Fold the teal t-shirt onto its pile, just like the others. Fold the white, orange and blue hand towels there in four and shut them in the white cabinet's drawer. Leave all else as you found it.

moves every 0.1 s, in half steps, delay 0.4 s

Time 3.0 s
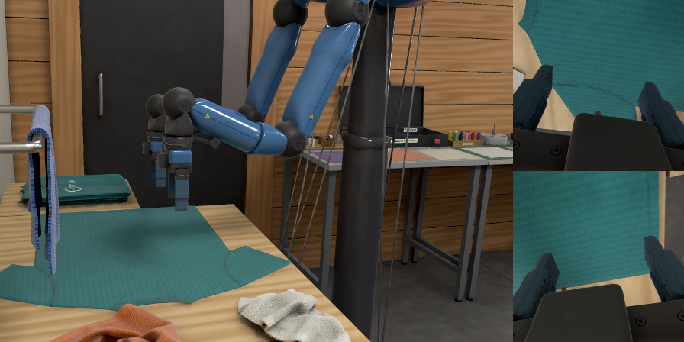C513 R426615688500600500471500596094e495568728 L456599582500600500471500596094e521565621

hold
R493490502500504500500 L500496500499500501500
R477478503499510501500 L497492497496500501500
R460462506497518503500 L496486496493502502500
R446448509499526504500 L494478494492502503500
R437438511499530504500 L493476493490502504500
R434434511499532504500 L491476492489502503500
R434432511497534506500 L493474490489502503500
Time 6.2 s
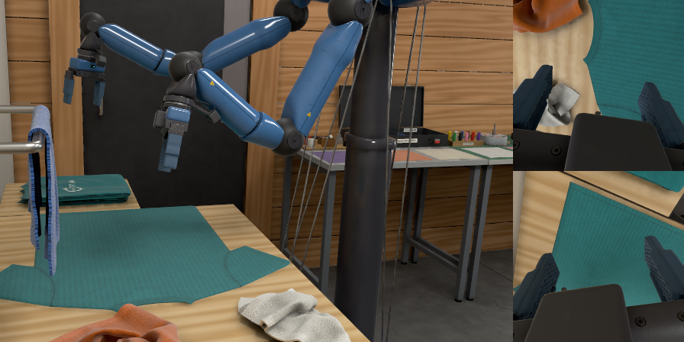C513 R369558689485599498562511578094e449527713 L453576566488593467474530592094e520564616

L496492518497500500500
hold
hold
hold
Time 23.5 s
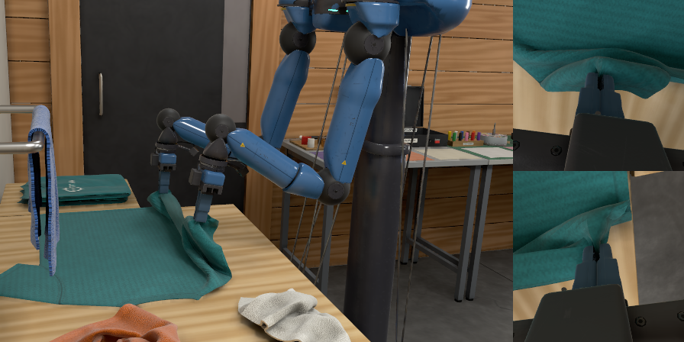C513 R426628704495600498467500594005e504590714 L464615598481598493467500594004e545592612

R470510491503500494500 L444524477500500497500
R473514491503500494500 L446528478500500497500
R474516489504500493500 L449532481501500499500
R476518490503500491500 L452538484501500499500
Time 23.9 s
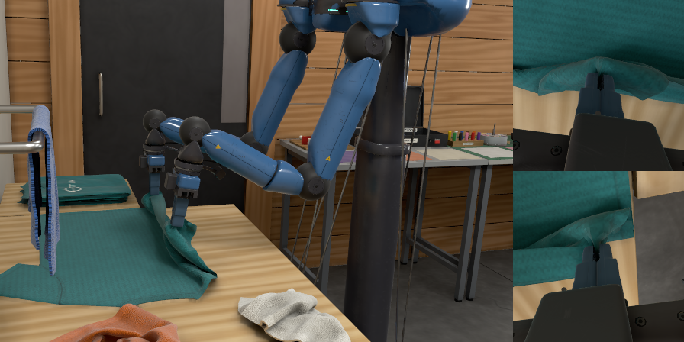C513 R419629702500600500467500594005e495587712 L451618592484598494467500594004e533588609

R477520492501500493500 L456542482500498497500
R480522495503500494500 L462542485500498497500
R483522495503500494500 L467542488501500499500
R487520496503500494500 L474538489
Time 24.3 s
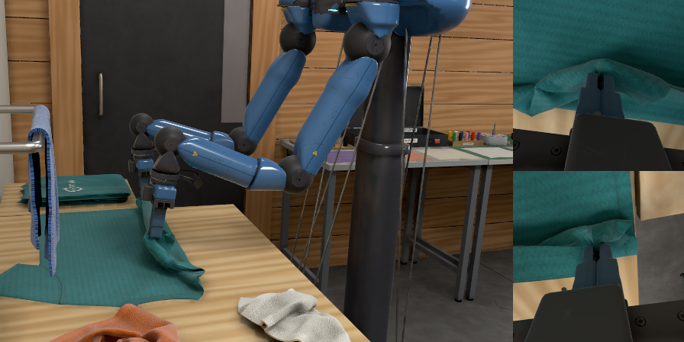C513 R413633700506600503467499594005e486583710 L439625588486599495467500594004e522583607

R490516496501500496500 L481534490500500500500
R493512499501500496500 L486526495
R496510499 L490520496501500499500
R499506499 L496510499
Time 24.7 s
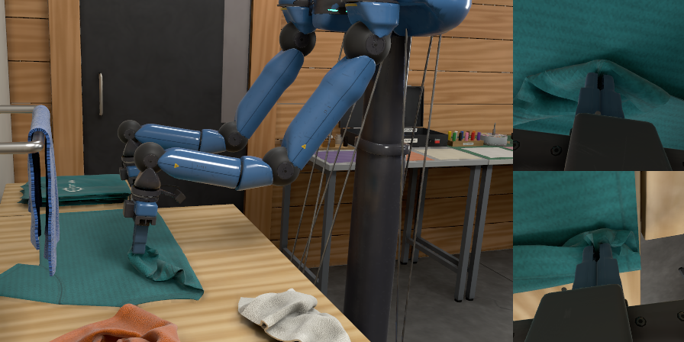C513 R409637698511599504467500594005e481580709 L431633585488599495466500594004e516579605

L499502499
hold
hold
hold
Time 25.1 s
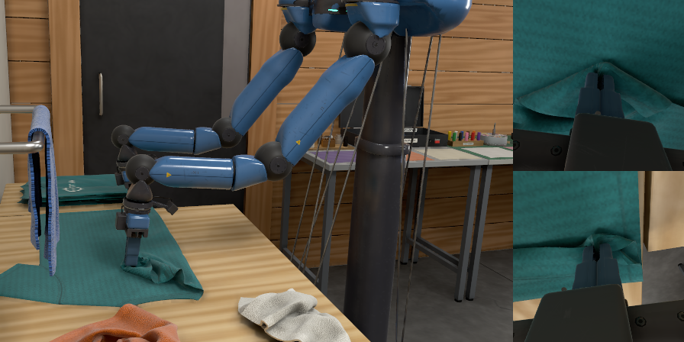C513 R407641698514599505467500594005e477577708 L427640583489599496466500594004e511575603

R499502501 L500500500
L500502500
R500502500e497484500 Le497484500
Re496472499 Le497470500
Re496464499 Le494464500
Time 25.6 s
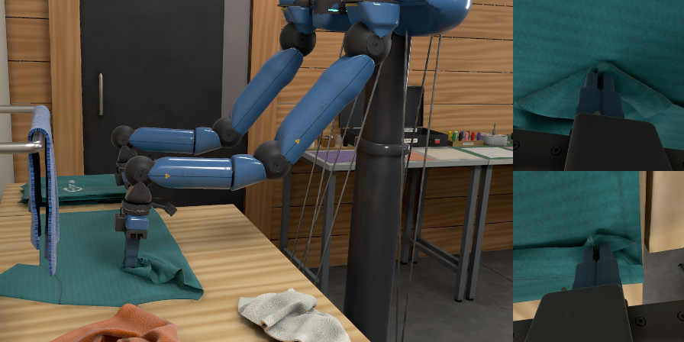C513 R407641698514599505467500594005e477577708 L427640583489599496466500594004e511575603

Re494464500 Le494464500
Re493462499 Le493462499
R500500500e493464499 L500500500e493464499
Re493470499 Le493470499
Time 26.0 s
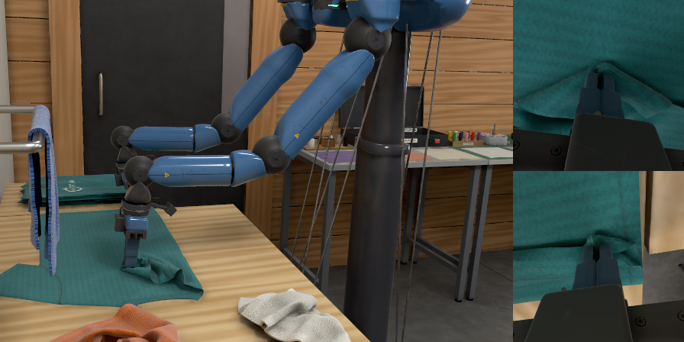C513 R407641698514599505467500594005e476572708 L427640583489599496466500594004e510570603

R501498501 L500498500
hold
hold
hold
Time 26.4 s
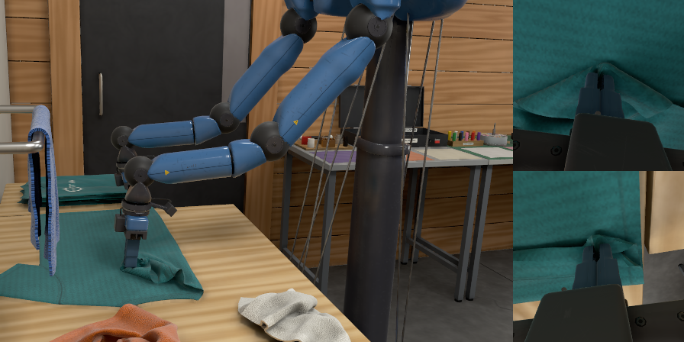C513 R407641698514599505467500594005e475564708 L427640584489599496466500594004e509562603

R500500500
hold
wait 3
R504494501 L507492501499500499500
R509490503 L513482504
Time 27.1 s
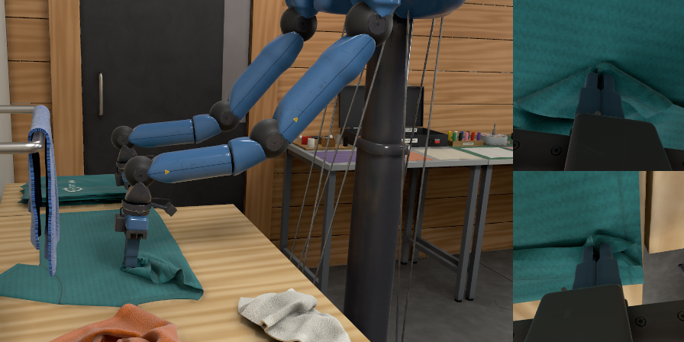C513 R407641698514599505467500594005e475564708 L427640584489599496466500594004e509562603

R513486507 L520472508501500496500
R517482508 L528464511
R520478508 L531460511501500496500
R521478510 L534460514501500493500
R521478510 L534460514
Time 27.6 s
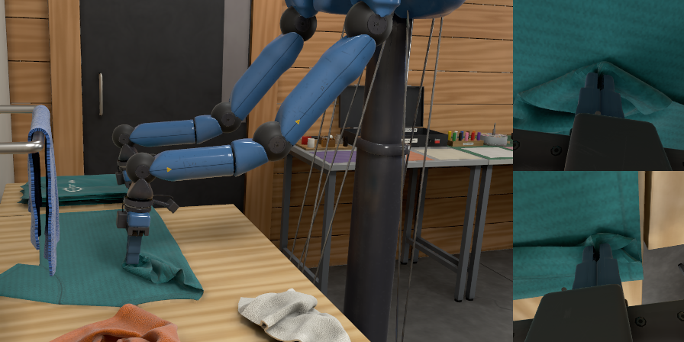C513 R408639698514599505467500594005e478566708 L430637584491600496466500594004e512564604

R524482510 L537464514501500496500
R530484512 L540468514
R530486512 L541470515
R527490509501498496500 L534480514501500496500
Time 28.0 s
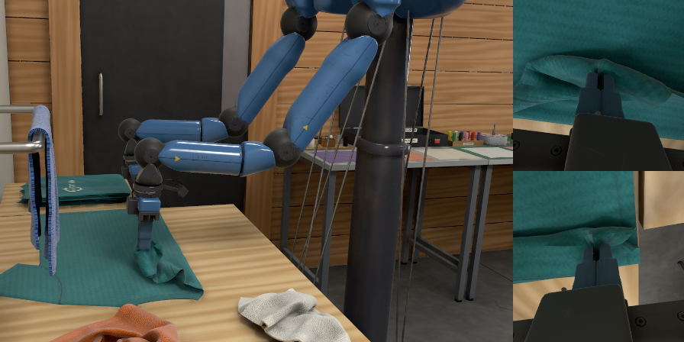C513 R413634700514599505467500594005e484570710 L437628587494600497467501594004e519569606

R521496507503498491500 L523494508503500491500
R509502503505500486500 L509510503505500486500
R499508501508500480500 L494524497507500482500
R494512500508500477500 L486534495507500479500
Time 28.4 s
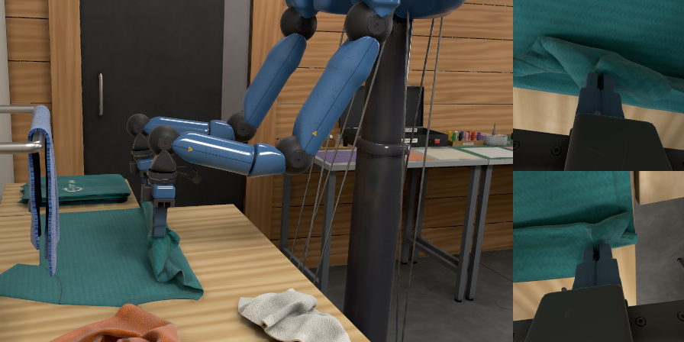C513 R419631702514599505467500594005e489573711 L445622590495600498467500594004e524572607

R493514499508500477500 L482536493508500477500
R491512497508500480500 L482534493508500480500
R493510496505500483500 L482530493505500483500
R496508499505500486500e446448490 L484524493505500486500e433432483
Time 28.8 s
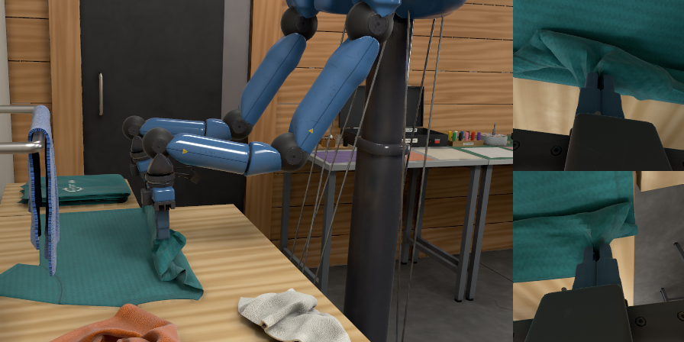C513 R420633703528595510466500594005e482569710 L445626590510600503467501594004e518568606

R496504499504500490500 L491516494504500490500
L499510499
R501500501500500497500
L501498501499500499500
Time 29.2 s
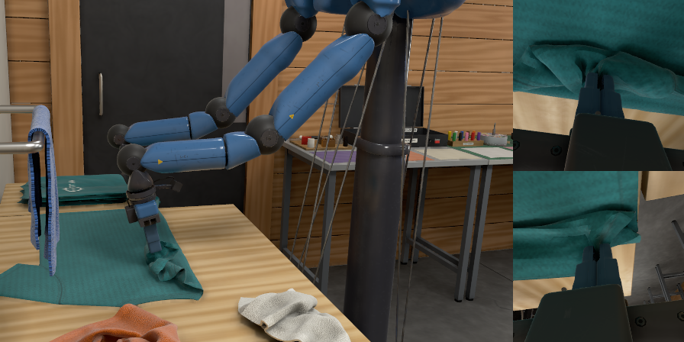C513 R419636702542590515466500594005e469558707 L441633589524597508467500594004e502555601

hold
L500498500500500500500
hold
hold
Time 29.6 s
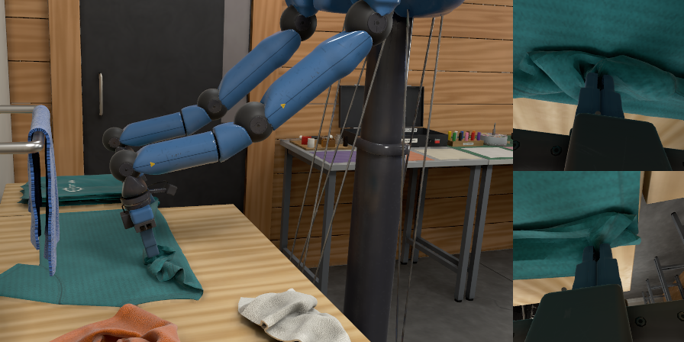C513 R418636702544588515466500594005e466555706 L441634589526596509467501594004e499551600

hold
R504498501499500507500 L511494503499500504500
R511496503497500511500 L521486507496500510500
R518494507495500514500 L534480514495500514500
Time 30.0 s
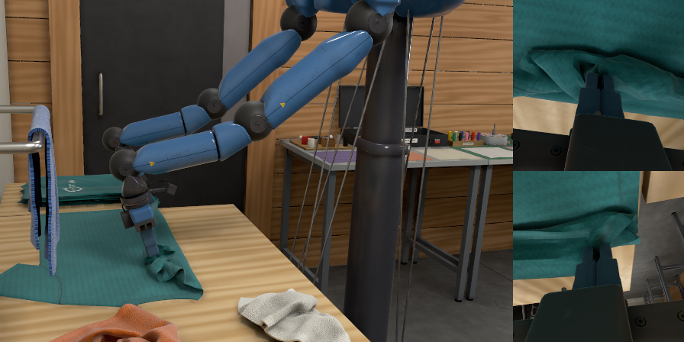C513 R418636702544588515466500594005e466555706 L441634589526596509467500594004e499551600

R521492510495500517500 L540474516495500517500
R524492510493500521500 L547472518495500520500
R527492509492500526500 L554468519492500523500
R528492511492500526500 L561468523492500523500
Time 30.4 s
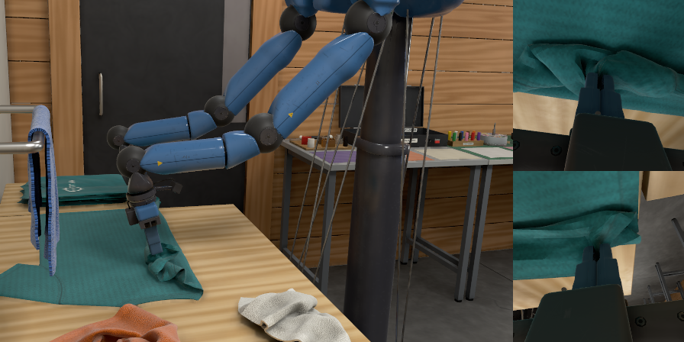C513 R420635703537592513467500594005e475563708 L444632590519598506467500594004e511562604

R528492511492500523500 L567470526493500521500
R528492511492500523500 L571474527493500518500
R528494511493500521500 L574480527495500517500
R528496511492500520500 L573484526495500517500
